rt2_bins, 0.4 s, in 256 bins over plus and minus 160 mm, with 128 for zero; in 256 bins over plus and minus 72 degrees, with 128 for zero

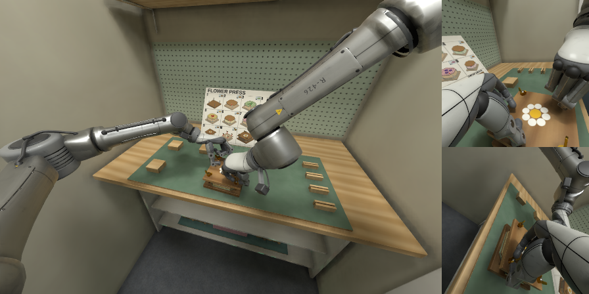R 503 -49 68, 25 -14 -96, 49 87 0, 2, tips 17 37 122, 19 63 123, 7 47 79, -11 43 70. L 603 -5 69, -35 -37 -86, -42 88 -21, 12, tips 16 -31 122, 18 -71 124, 6 -47 80, -11 -44 72. Base. Head 1 34. Camera 139 1 455, 83 1 -56, 1 -100 0

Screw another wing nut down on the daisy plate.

0 127 127 128 130 131 90 248 128 126 129 127 133 130 128 128 130 128 128 131 128 128 128 128 128 128 192 128 128 128 128 128 128 128 128 128 128 128 128 128 128 128 128 128
